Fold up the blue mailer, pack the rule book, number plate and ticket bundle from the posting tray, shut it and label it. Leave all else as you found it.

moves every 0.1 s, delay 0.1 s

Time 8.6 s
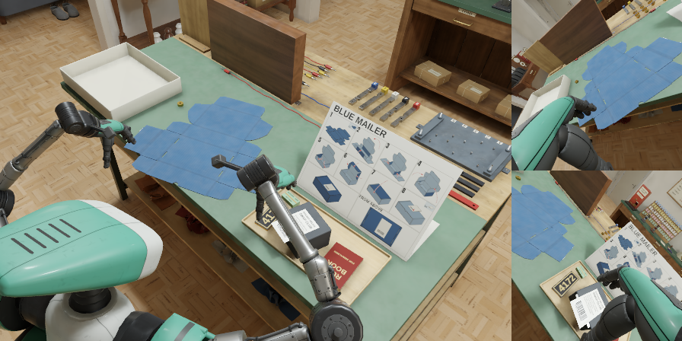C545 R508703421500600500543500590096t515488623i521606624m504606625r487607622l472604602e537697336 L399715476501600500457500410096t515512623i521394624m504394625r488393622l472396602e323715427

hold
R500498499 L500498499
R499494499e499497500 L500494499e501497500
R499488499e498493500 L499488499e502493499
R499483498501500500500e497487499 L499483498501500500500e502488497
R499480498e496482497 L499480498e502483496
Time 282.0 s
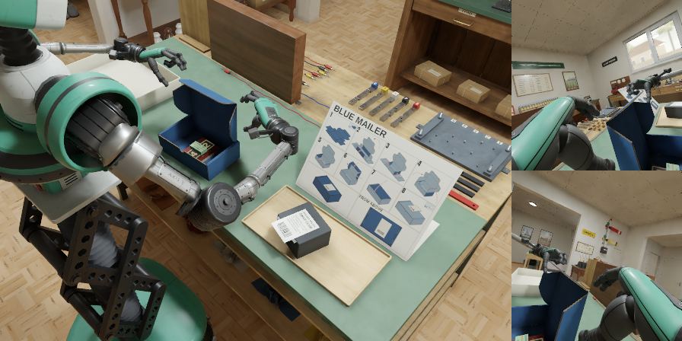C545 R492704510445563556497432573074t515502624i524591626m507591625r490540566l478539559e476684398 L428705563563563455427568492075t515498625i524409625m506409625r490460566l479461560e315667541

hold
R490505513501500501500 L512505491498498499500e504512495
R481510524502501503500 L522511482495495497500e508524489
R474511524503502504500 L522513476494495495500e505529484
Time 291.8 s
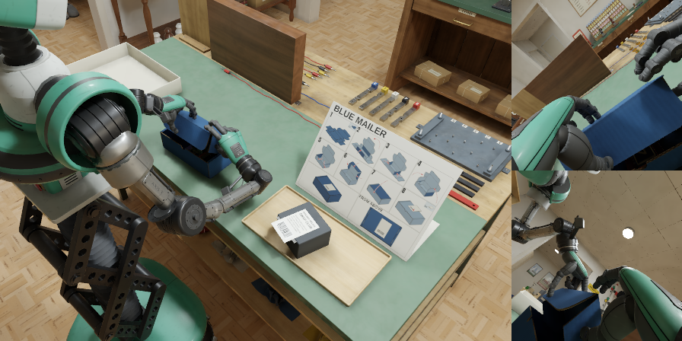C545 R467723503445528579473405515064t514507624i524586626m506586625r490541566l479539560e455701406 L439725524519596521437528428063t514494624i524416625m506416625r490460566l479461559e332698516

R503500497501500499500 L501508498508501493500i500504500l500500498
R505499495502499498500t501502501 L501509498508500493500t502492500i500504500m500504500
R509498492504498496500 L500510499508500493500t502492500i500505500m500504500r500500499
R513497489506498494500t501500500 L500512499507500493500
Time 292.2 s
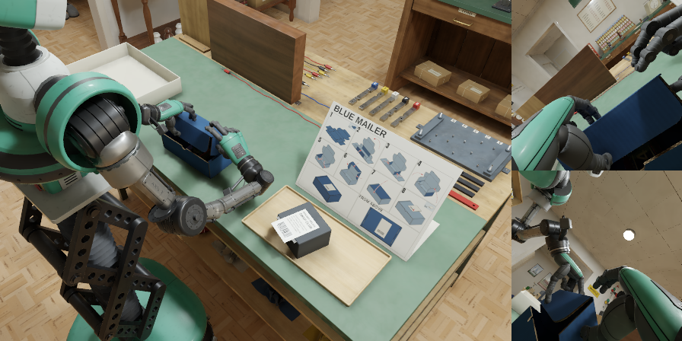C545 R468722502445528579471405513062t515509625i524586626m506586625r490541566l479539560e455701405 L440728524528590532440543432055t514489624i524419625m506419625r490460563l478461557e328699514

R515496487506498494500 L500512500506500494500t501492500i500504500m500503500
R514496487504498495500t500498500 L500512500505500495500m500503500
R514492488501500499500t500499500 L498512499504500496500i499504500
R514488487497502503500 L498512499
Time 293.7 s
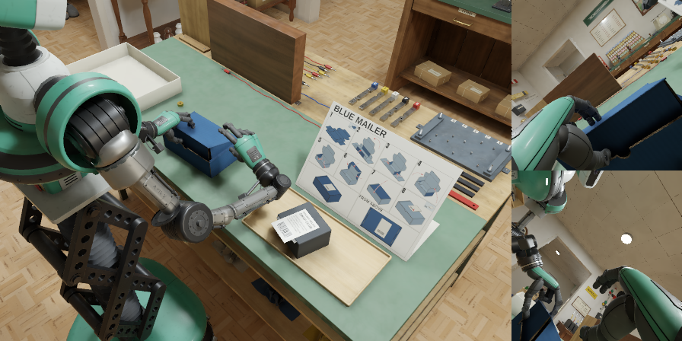C545 R479715491446528579470406512063t515508625i524586626m506586625r490541566l479539560e459698399 L439735522537583542445556438047t515483624i524421626m506421625r490459562l479461556e324700510

Ll500499499
Lr500500499
hold
L499502500497500503500t500499500i500502500m500502500
L498499498493500507500t500501500i500499500m500499500l500501500
L497496496489500510500e504498506
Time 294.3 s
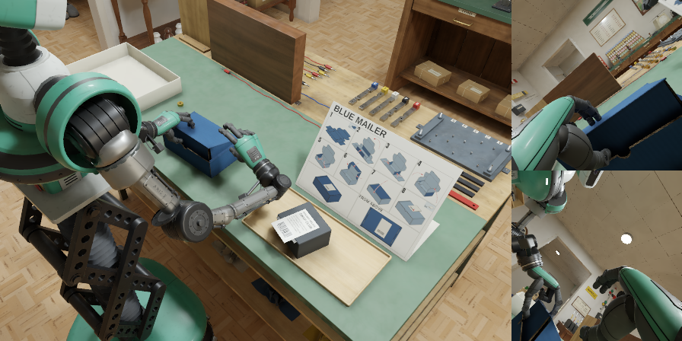C545 R479715491446528579470406512063t515508625i524586626m506586625r490541566l479539560e459698399 L439735522536584541445555437047t515483624i524421626m506421625r490459561l479460555e324700510

L496495494488500511500t500502500i500499500m500499500e506498507
L495497493490500509500t500502500i500499500m500499500r500500501
L494503492494500506500t500504500i500498500m500499500
L494507493t500510500i500493500m500493500r500500502l500500502
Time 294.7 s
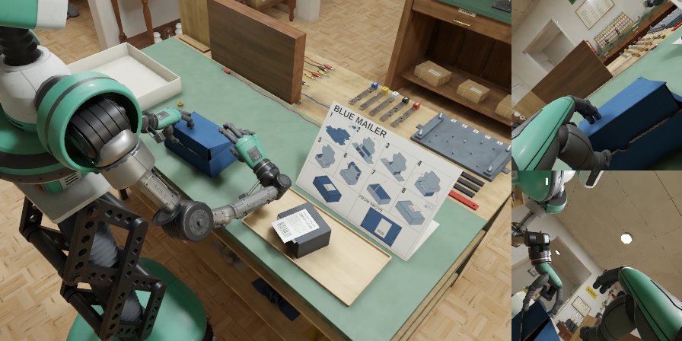C545 R479715491446528579470406513063t515508625i524586626m506586625r490541566l479539560e459698399 L437734520525593528439537430054t515485624i524417626m506416626r490459561l478461555e326699512

L494510493t500512500i500488499m500489499r500500502
L494513494t500510500i499489499m500490499r500501503l500500503
L495516495i499492499m500493499r500501503
L496517497
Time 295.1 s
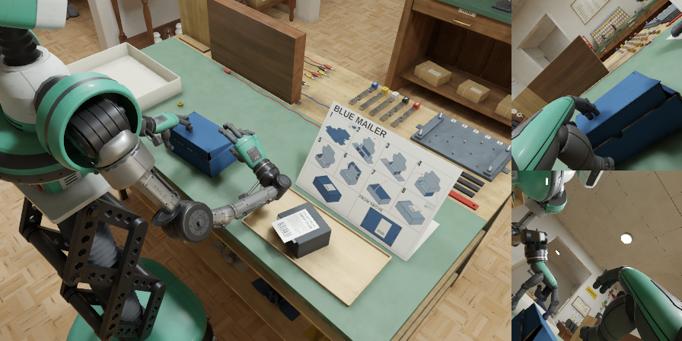C545 R479715491446528579470406513063t515508625i524586626m506586625r490541566l479539560e459698399 L434737517523594526438535430077t515497624i524405625m506405625r490459563l478461557e325700511

L498516499i500499500l501500501
L499512500i500501501m499501501
L500506500499500500500i500503501m499503501
Lm499504501
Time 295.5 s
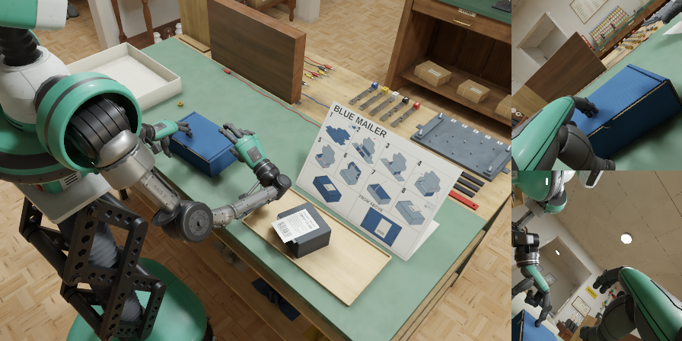C545 R479715491446528579470406513063t515508625i524586626m506586625r490541566l479539560e459698399 L433743516523594526438535430082t515499624i523402625m507402624r491460566l479461559e324700509

Li501504500m500505501
Rt500499500m500499500 Li501501500m500502501
R501494498499501500500t500505500i500495500m500494500e501497491 L498489503500501501500t500494500i500506500m500507500
R502484494498503500500t500511500i500489500m500488500e500496481 L496471507500503501500t500488500i500510500m500512500
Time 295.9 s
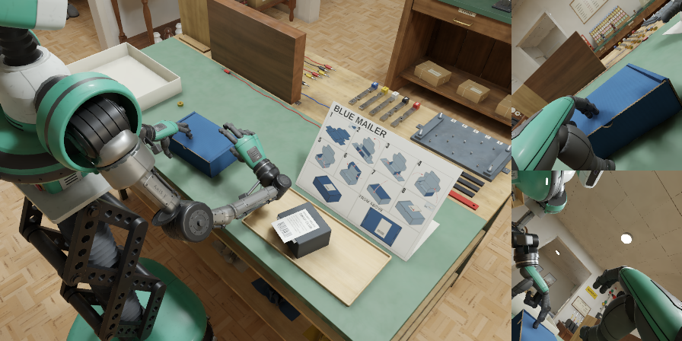C545 R479715491446528579470406513063t515508625i524586626m506586625r490541566l479539560e459698399 L434744516523594526438535430080t515499624i524405625m506403625r491460566l479461559e324700509

R505482483496507501500i500489500m500488500e491498468 L494463514499508502500t500488500i500513500m500512500
R509488469492513502500t500510500i500488500m500489500e480500457 L489470518499513503500t500489500i500512500m500512500
R513496457488517502500t500508500i500494500m500495500 L485479522499518504500t500490500i500512500m500512500
R515499451487520502500t500503500i500496500m500497500 L482484523499521504500t500491500i500512500m500512500
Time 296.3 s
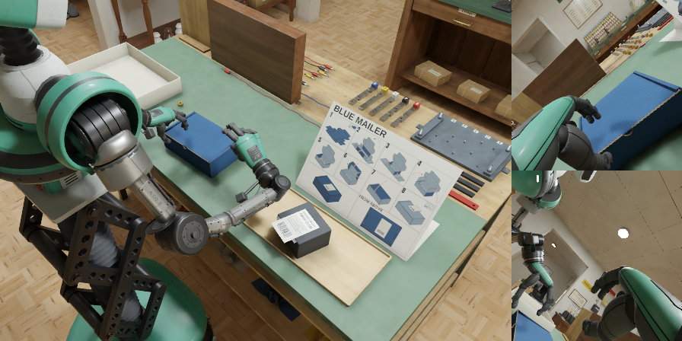C545 R482710485454533582472406522040t515518625i524574626m506573625r490541566l479539560e456697387 L431732521523595523430532436054t515486624i524418625m506417625r491460566l479461559e319695517

R516500449487521503500e464489450 L482487525498523505500t500498500i500502500m500502500
R517501449486521503500t500506498i499495499m500496499r500500499l500500499e461488457 L482488525498523505500t501484497i499508499m500508498r500500498l500500499
R518502450486521503500t500501500i500499500m500499500r500500501l500499500e463483460 L482488525498523505500t500498500i500502500m500503500r500500501l500500501
R517502450486521503500t500501500e466478462 L482488525498523505500t501491498i500506499m500506499r499500500l500501500
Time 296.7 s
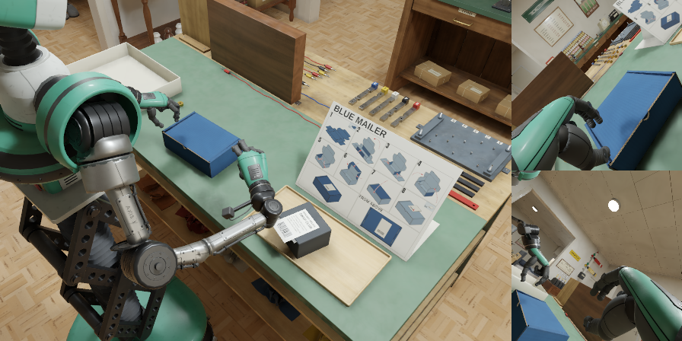C545 R489710464477548584485412546031t515523624i524569625m506569625r490541566l479539559e442692366 L424727530522596515412526461036t515477624i524427625m506426625r491460565l479461559e307677530

R517502450486521503500r500500501e467477467 L482488526498522505500t502481494i499512497m500512497r499499498l500500498
R517501452486520502500 L482488525498522504500t500504501i500499501m500500501r500500501l500500501
R516501454487520502500e466485484 L483489525498521504500r500500501l500500501
R516501455487519502500e467487488 L484489525498521504500m500493502
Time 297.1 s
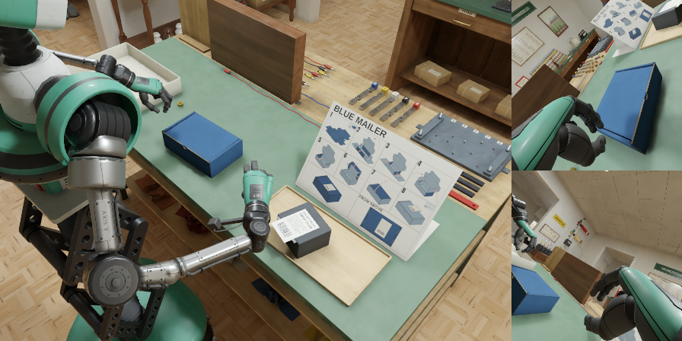C545 R497711443499564577505424564030t515524624i524569626m506569625r490540566l479539560e429683352 L416722539519598506402519491010t517462621i523437624m506437623r490460564l479461558e301658538

R516502455487519502500e469491493 L484489524499521505500
R517502454486520502500e469496499 L484489524499522505500
R518502452486521503500e470502505 L484488524498523505500
R518502452486521503500e474504508 L484487524498523504500
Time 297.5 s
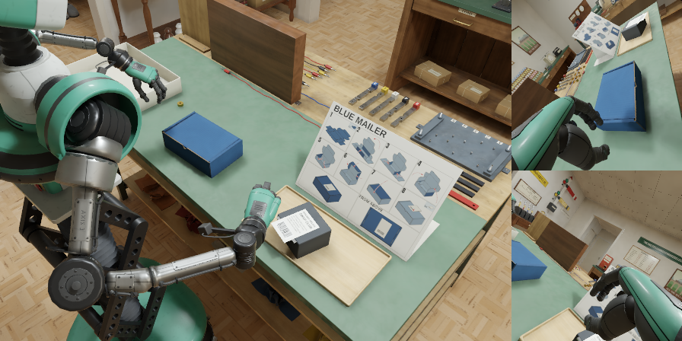C545 R504712424516578561526437573030t515524624i524569626m506569625r490540566l479539560e415679349 L409718549513599501403513520032t515477625i524430626m506430625r490460566l479461560e300651540

R516502460488518502500e482505508 L486490520498520504500
R509501477493510501500e491503505 L492494511499512502500
R503500493497503500500e497502502
L500500500
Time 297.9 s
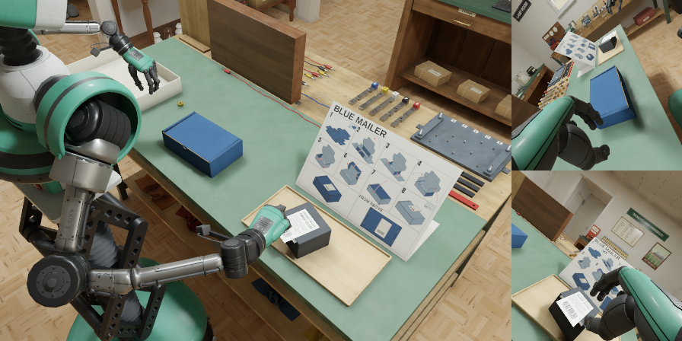C545 R511713407526586543546449573030t515524624i524569626m506569625r490540566l479539560e408681351 L403714557509600496411509544032t515477625i524430626m506430625r490460566l479461560e303651541

hold
R500504500503500498500
R501515499510500494500
R501525499516500490500
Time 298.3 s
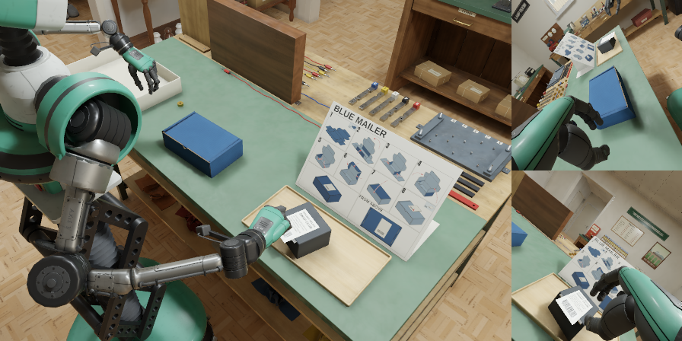C545 R511714407528586543546449573030t515524624i524569626m506569625r490540566l479539560e407682352 L403714557508600496411509545032t515477625i524430626m506430625r490460566l479461560e303652541

R501529499519500488500
R501529499520500488500
R502529499519500488500
R503529502517500489500
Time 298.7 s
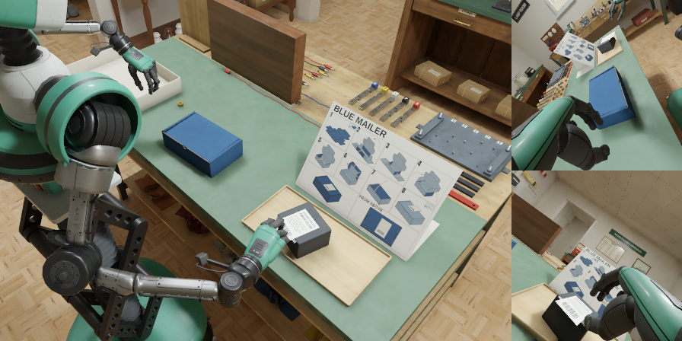C545 R512724406539567563536426557030t515524624i524569626m506569625r490540566l479539560e406695368 L403714557508600496411509545032t515477625i524430626m506430625r490460566l479461560e303652541

R506527506514500491500
R509524512510499494500
R512520518505499497500
R512515519
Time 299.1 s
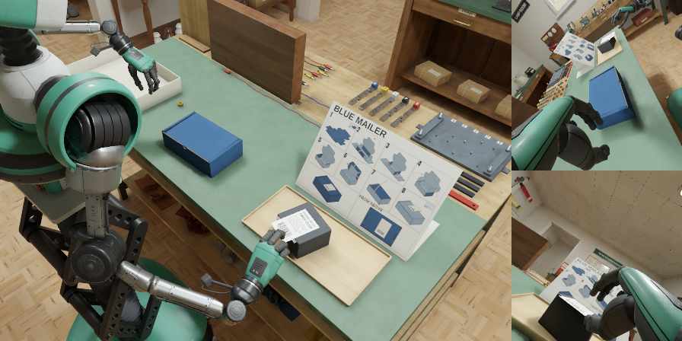C545 R514735409547547575525412540030t515524624i524569626m506569625r490540566l479539560e414703379 L403714557508600496411509545032t515477625i524430626m506430625r490460566l479461560e303652541

R507508512
hold
hold
hold
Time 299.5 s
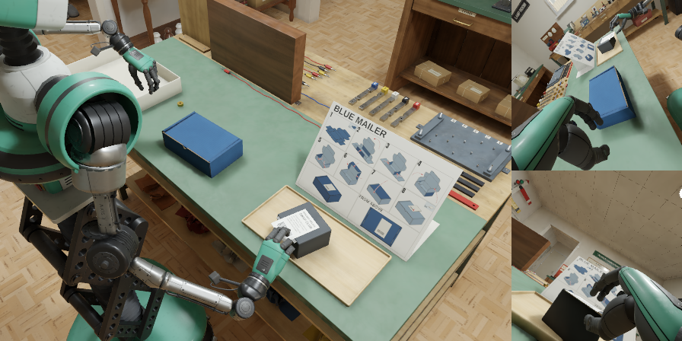C545 R518739414547546576524411539030t515524624i524569626m506569625r490540566l479539560e419704382 L404714557508600496411509545032t515477625i524430626m506430625r490460566l479461560e303652541

hold
hold
hold
R500500499
hold
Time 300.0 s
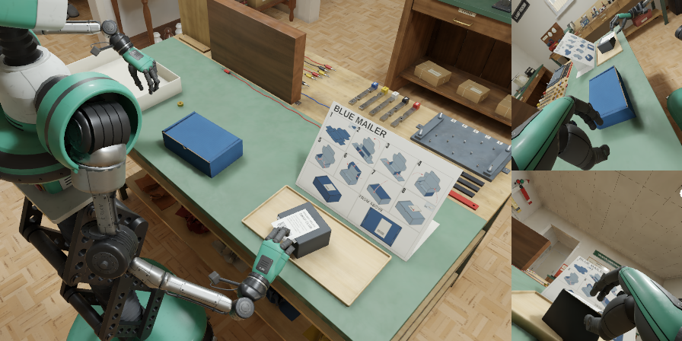C545 R517739414547546575524411539030t515524624i524569626m506569625r490540566l479539560e419704382 L403714557508600496411509545032t515477625i524430626m506430625r490460566l479461560e303652541

hold
hold
R503500505
R506501511e505500502
R508502514e507501503
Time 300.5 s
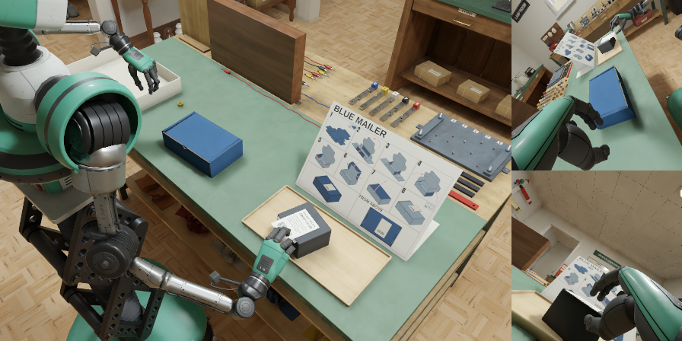C545 R518739415547546575524411539030t515524624i524569626m506569625r490540566l479539560e419704383 L403714557508600496411509545032t515477625i524430626m506430625r490460566l479461560e303652541

R508502512
R505501508
hold
R500500500
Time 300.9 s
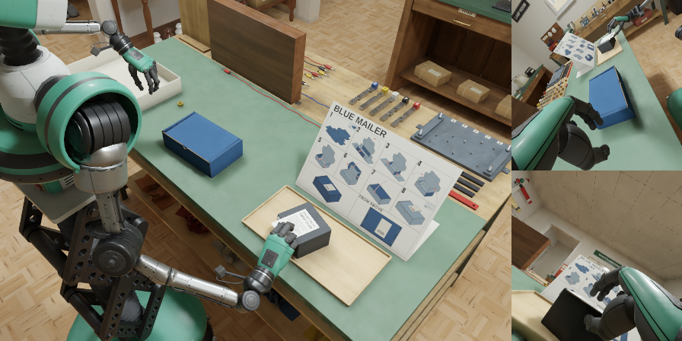C545 R521740419547546575524411539030t515524624i524569626m506569625r490540566l479539560e422705384 L404714557508600496411509545032t515477625i524430626m506430625r490460566l479461560e303652541

hold
Rt500503500i500496500m500497500
Rt500506500i500494500m500495500
Ri500494500m500495500
Rt500505500i500494500m500495500
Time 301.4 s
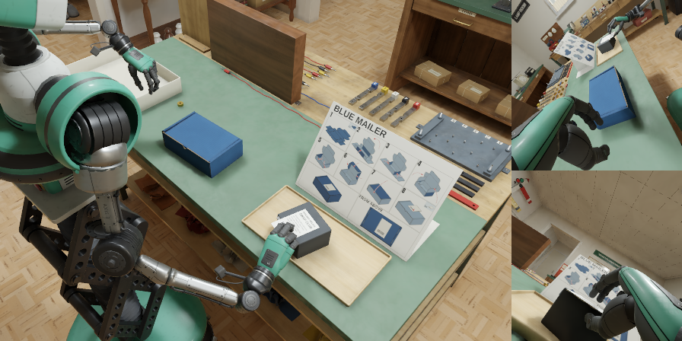C545 R521740419547546575524411539022t515528624i524565626m506565625r490540566l479539560e422705384 L403714557508600496411509545032t515477625i524430626m506430625r490460566l479461560e303652541

Rt500504500i500494500m500495500
Rt500504500i500494500m500495500
Rt500505500i500493500m500495500
Rt500505500i500493500m500495500
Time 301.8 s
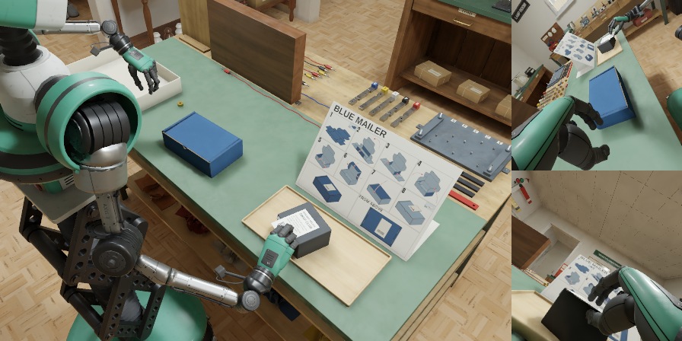C545 R521740419547546575524411539011t515533624i524558626m506559626r490540566l479539560e422705384 L403714557508600496411509545032t515477625i524430626m506430625r490460566l479461560e303652541

Rt500505500i500494500m500495500
Rt500505500i499497499m500495500
Rt500505500i499498499m500495500
Rt500506500m500499499
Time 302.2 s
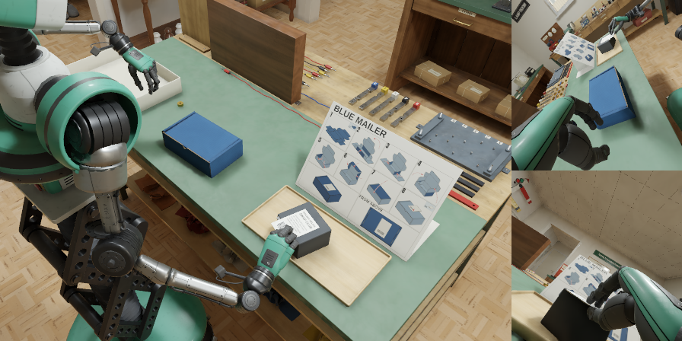C545 R521739419547546576524411539001t515537625i524552626m506555626r490540566l479539560e422705384 L403714557508600496411509545032t515477625i524430626m506430625r490460566l479461560e303652541

Rt500505498i500495498m500496497r500500499l500501500
Rt501509496i499493498m500493496r500500497l500501498
Rt501513494i498492497m500490495l501500497
Rt501514495m499492497r500500497l501500497
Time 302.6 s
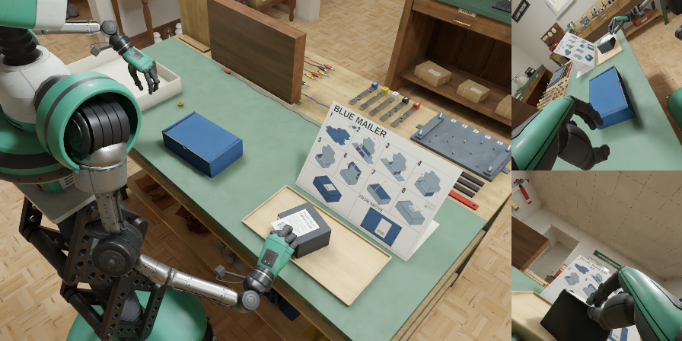C545 R521739419547545576524411539000t515538625i524550626m507554625r490540565l478539559e422705384 L403714557508600496411509545032t515477625i524430626m506430625r490460566l479461560e303652541

R500502500500500500500r500500497l501501497
Ri498492497m499493497r500500497l501500497
R500502500r500500497l500500498
Rr500500497l500500498
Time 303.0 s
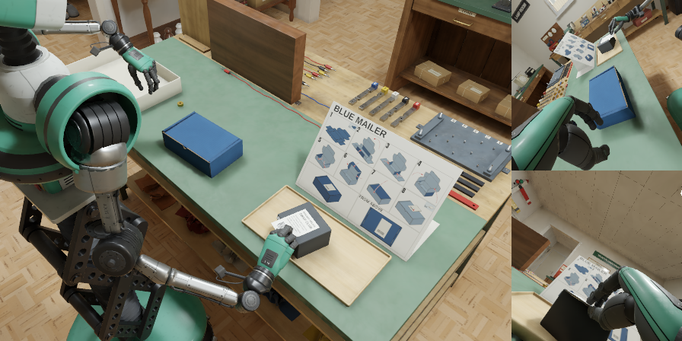C545 R521739419547545576524411538000t515539624i524551626m506554626r490540561l479540555e422705384 L403714557508600496411509545032t515477625i524430626m506430625r490460566l479461560e303652541

hold
R500500500r500501497l500501498
R500494500
R500487500
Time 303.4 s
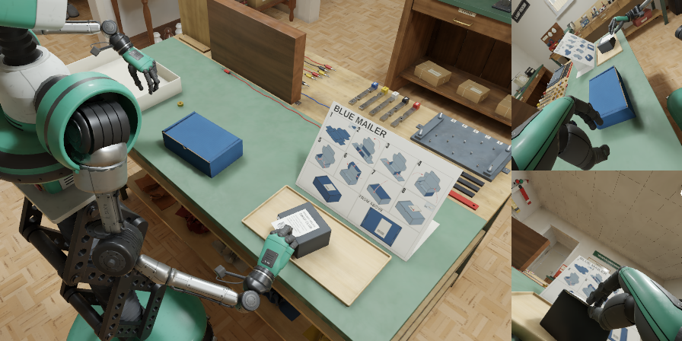C545 R521739419547545576524411538000t515539624i525551626m507554626r491541558l479540553e422705384 L403714557508600496411509545032t515477625i524430626m506430625r490460566l479461560e303652541

R500480500t502511496m499495497r499501499l500501499
R499473499t502511496i498495498m500498499
R498463497t501515495i499497499m500499500r499501499l500501499
R496463495i498495498m500496498r500501499e486494488
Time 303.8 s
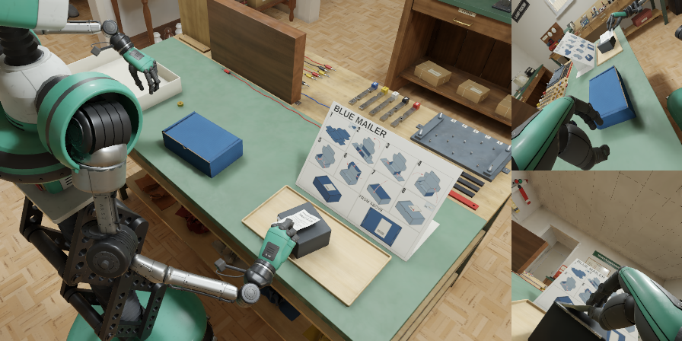C545 R521730419547546576524411539000t515539624i524547625m506551624r490542557l478541551e418704383 L404714557508600496411509545032t515477625i524430626m506430625r490460566l479461560e303652541

R498461495t501507498i498494498m499497498
R499463496
R499477498r500501500
R499491499t502508498m500497499
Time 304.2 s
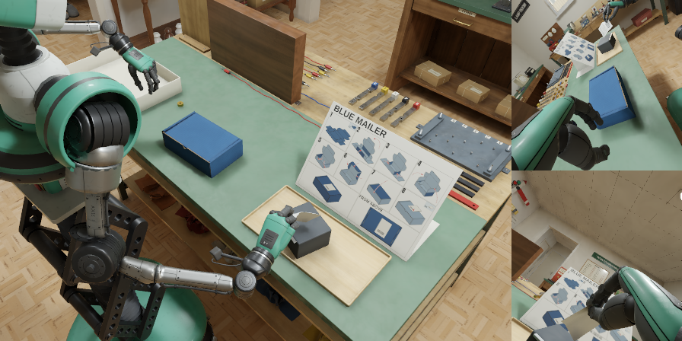C545 R520715417547546575524411539000t514539624i523547625m506551624r490542556l478542551e413702378 L403714557508600496411509545032t515477625i524430626m506430625r490460566l479461560e303652541

hold
hold
R489500518500499500500 L506501498500500501500
R478500536500497500500e482501509 L512503497
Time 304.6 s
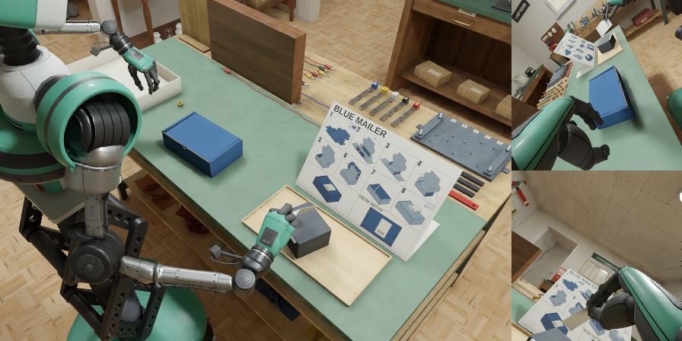C545 R519714418547546576524411539000t514538625i523547625m506550624r490543556l478542551e413702378 L404714557508600496411509545032t515477625i524430626m506430625r490460566l479461560e303652541

R472499547500495500500e479499509 L515504497500501501500
R472498546500495500500e482495498 L515504497
R472498546501495500500e486491488 L515503497501500501500
R472500544501495500500t503510497i498495498m500496498e491490482 L515504496501500501500
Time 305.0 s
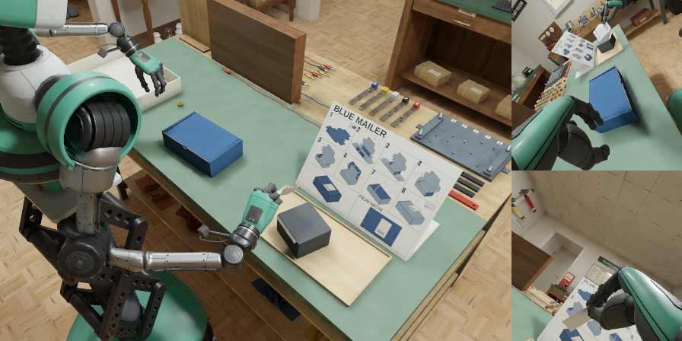C545 R508714436542546578522411541000t514538625i523547625m506550624r490543556l478542551e405701380 L410716556507600496411508546032t515477625i524430626m506430625r490460566l479461560e308654543

R472499544500495500500t503511496i498494497m500495497e495491485 L515503496501501501500
R471500545500495500500t503512496e496494491 L515504496
R471499545500495500500e499496494 L515504497501500501500
R472499545500495500500e502499496 L515504497501500501500
